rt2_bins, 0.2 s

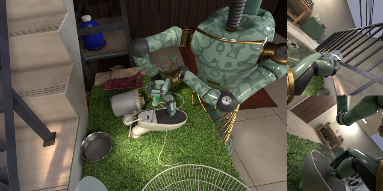R 285 -112 101, 36 35 -86, 37 79 48, 6, tips 12 31 104, 18 50 105, 4 50 105. L 381 -177 302, 66 -74 13, -75 -66 10, 0, tips 30 -56 88, 16 -32 54, 5 -32 52. Camera 730 143 740, -52 -48 -71, -60 79 -10

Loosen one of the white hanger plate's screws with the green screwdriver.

0 129 127 128 128 128 128 168 128 128 128 128 128 128 128 128 128 126 128 130 129 127 120 255 128 128 128 128 128 128 128 128 128
